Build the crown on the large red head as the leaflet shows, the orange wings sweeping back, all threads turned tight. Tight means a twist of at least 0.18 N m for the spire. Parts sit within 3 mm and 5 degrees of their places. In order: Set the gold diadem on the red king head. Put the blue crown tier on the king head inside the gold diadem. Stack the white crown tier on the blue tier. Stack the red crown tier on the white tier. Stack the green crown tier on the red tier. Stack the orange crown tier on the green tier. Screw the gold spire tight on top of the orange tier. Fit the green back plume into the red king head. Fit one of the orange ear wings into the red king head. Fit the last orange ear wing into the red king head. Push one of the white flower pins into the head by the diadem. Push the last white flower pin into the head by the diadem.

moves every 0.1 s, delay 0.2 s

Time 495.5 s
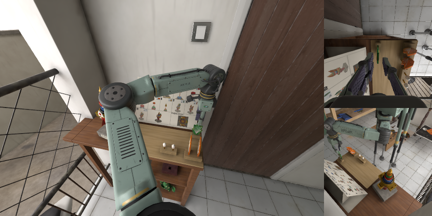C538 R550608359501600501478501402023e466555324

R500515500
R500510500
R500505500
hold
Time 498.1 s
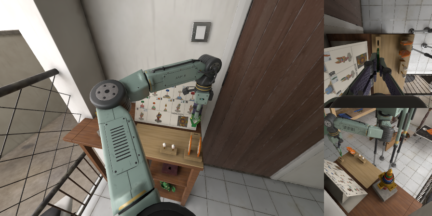C538 R540594361501600501477501403004e459548318

R447481512500503500500e475499482
R447482512500503500500e476500482
R446483512500503501500e479499482
R446484512500503501500e482499483
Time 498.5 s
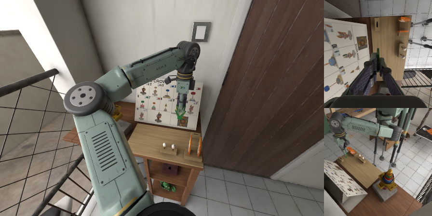C538 R518585366501600500473501404004e448548310

R446484512500502501500e484500485
R446484512500502501500e486499485
R445484513500503500500e489499488
R445485513500503500500e491499489
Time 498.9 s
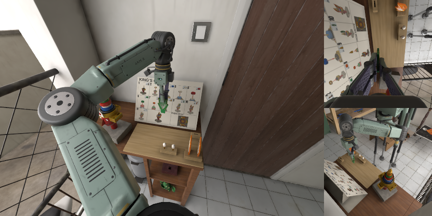C538 R495578371501600500470500405004e441548304

R447486512500502501500e494498492
R447487511500502501500e497497494
R448487511500503501500e499496496
R455490510e501496498
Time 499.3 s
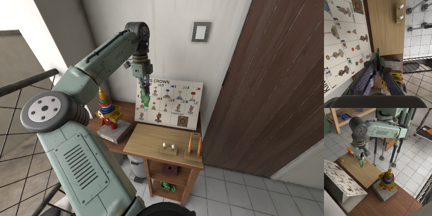C538 R472572376501600500466500406004e438547300

R465492509501502501500
R475495506
R484497504
R492499502
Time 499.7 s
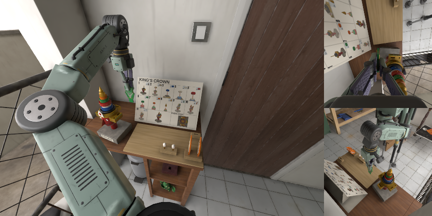C538 R455567380501600500463500407004e439546300

hold
hold
hold
R495501501
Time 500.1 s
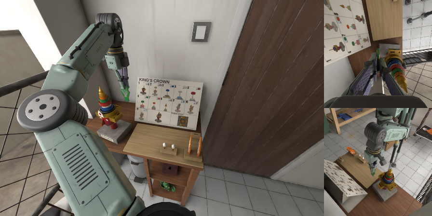C538 R452567380500600500463500407004e439546300

R488502503500501500500
R479505506
R473507508500502500500
R469510508500502500500e501503503
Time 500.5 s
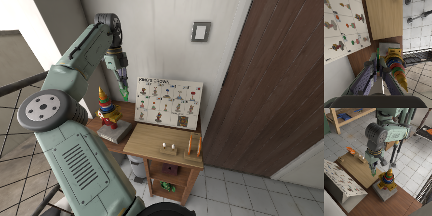C538 R448567381501600500462500407004e439547301

R470511507500502500500e501503502
R476513504
R485515501500501501500
R493513499
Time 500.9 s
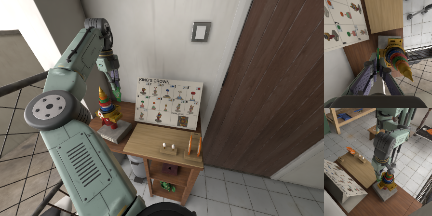C538 R436572384501600500460500408004e439548302

R498510499
R500506499
R500503500
hold
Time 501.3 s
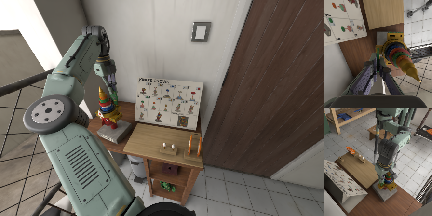C538 R433577384500600500459500409004e437551301

hold
R500502500
R500505500501501500500
R500507500
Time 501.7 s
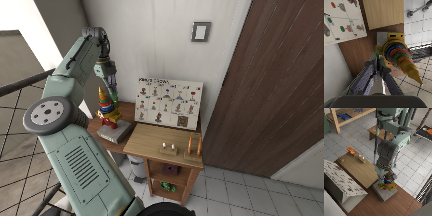C538 R433577384500600500459500409004e437551301

R500507500
hold
R500502500
hold
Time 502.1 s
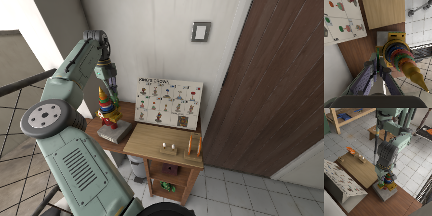C538 R433580384500600500458500409004e435553300

hold
R500505500
R500509500
R500511500
R500509500500500500511
hold
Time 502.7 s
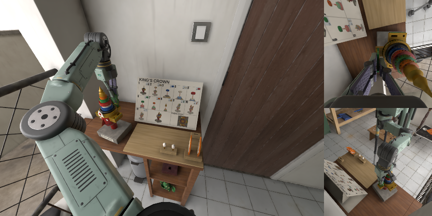C538 R433582384500600500459501409004e434555300

hold
hold
hold
hold
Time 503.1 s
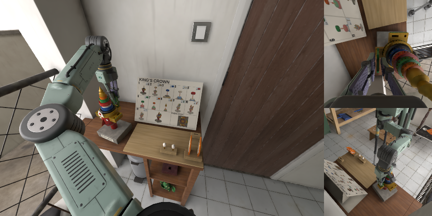C538 R433584384500600500459501409017e434555299

hold
hold
R500493500
R500485500e506489502
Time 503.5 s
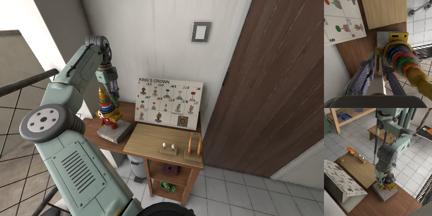C538 R433584384500600500459501409017e434555299

R500475500e511483504
R501469499e513483506
R504468498500499500500e513483506
R509471496500497500500e511484502
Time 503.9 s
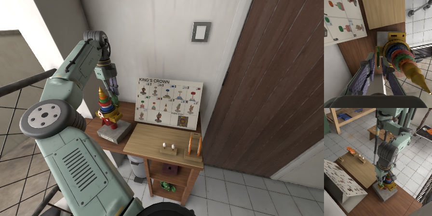C538 R433577384500600500459501409017e437550301

R519479490500492500500e502488494
R529488485500485500500e493493487
R539496479500478500500e486497482
R547503475499474500500e486498481
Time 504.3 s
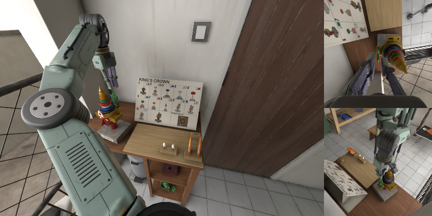C538 R439566381500600501466501406017e439544299

R550509474499474499500e488499483
R552513474499474499503e490499484
R551514473500474499500e493497488
R551515473500475499503e496495490
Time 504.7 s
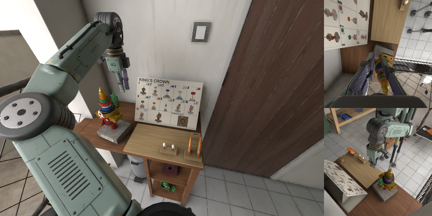C538 R458568371500600501501501400017e433544292

R551516473499475499500e499494492
R551516474499475499500e502492495
R550516474499476499500
R551517473500476499500e503501506
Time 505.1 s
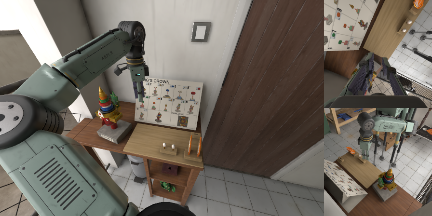C538 R479574360499600501536501407021e433541288

R551518474500476499500e504504510
R550518474500475499500e506507516
R549518474499475499500e508511521
R549519475499476499500e511509523
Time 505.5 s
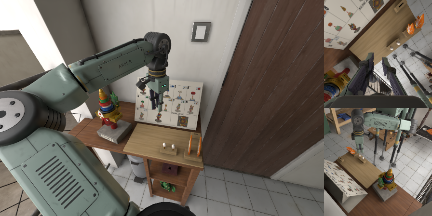C538 R500581349499600501566501425021e435541292

R549522475499475499500e515508524
R547524476500474499500e517508525
R542528478500475499500e517516528
R537531481500478499500e516513524
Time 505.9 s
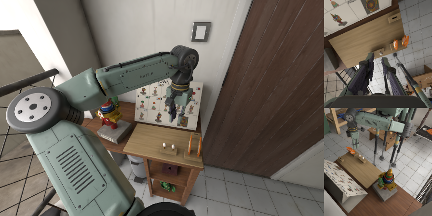C538 R520589339499600500588501452021e441544302

R525533487500485499500
R514531493500492499500
R505524497
R501517499
